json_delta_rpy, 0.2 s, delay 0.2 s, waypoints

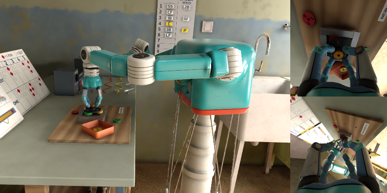R 427 -173 194, 58 59 -57, -67 74 7, 35, tips 0 -24 123, 24 0 123, 0 24 123, -24 0 123. L 547 73 90, -1 0 -100, -68 -73 0, 32, tips 0 22 123, 22 0 123, 0 -23 123, -22 0 123. Base. Camera 457 1114 431, -13 -95 -28, -99 12 5

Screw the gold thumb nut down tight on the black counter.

{"right": {"position": {"x": -0.2, "y": 0.3, "z": 0.4}, "rotation": {"roll": 0.2, "pitch": -0.2, "yaw": 0.3}, "grip": 0.27, "thumb": {"thumb_x": 0.0, "thumb_y": 0.7, "thumb_z": 0.0}, "index": {"index_x": 0.1, "index_y": 0.0, "index_z": 0.0}, "middle": {"middle_x": 0.0, "middle_y": 0.1, "middle_z": 0.0}, "ring": {"ring_x": 0.4, "ring_y": 0.0, "ring_z": 0.0}}, "left": {"position": {"x": 0.1, "y": -0.7, "z": -0.2}, "rotation": {"roll": 0.2, "pitch": -0.5, "yaw": 51.0}, "thumb": {"thumb_x": 0.0, "thumb_y": 0.1, "thumb_z": 0.0}, "index": {"index_x": 0.1, "index_y": 0.0, "index_z": 0.0}, "middle": {"middle_x": 0.0, "middle_y": -0.1, "middle_z": 0.0}, "ring": {"ring_x": 0.5, "ring_y": 0.0, "ring_z": 0.0}}, "base": {"forward": 0.4, "left": 0.0, "turn_left": 0.0}}
